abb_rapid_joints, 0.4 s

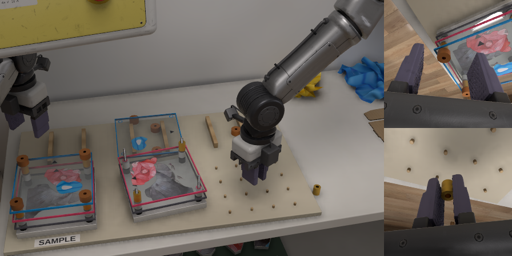R joints -44 71 -57 124 -16 -50 70, -59 -353 887, 0 0 -100, 34 -94 0, 15. L joints -25 7 -39 133 -10 -109 -10, 164 76 965, 0 0 -100, -71 -71 0, 56. Torso joints 633. Base. Camera -801 46 1628, 76 -26 -60, -33 -94 0
T_ROB_R: MoveAbsJ [-43.9,71.0,-57.1,124.5,-15.9,-49.7,70.4], vmax, fine, tool0;
T_ROB_R: g_MoveTo 14.6;
T_ROB_L: MoveAbsJ [-24.8,7.0,-38.5,133.1,-10.3,-109.0,-10.4], vmax, fine, tool0;
T_ROB_L: g_MoveTo 56.0;
Set_torso [633.4];
Set_base [0.0,0.0,0.0];

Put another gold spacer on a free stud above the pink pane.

T_ROB_R: MoveAbsJ [-40.6,63.8,-60.5,136.4,-14.4,-67.3,54.7], vmax, fine, tool0;
T_ROB_R: g_MoveTo 0.3;
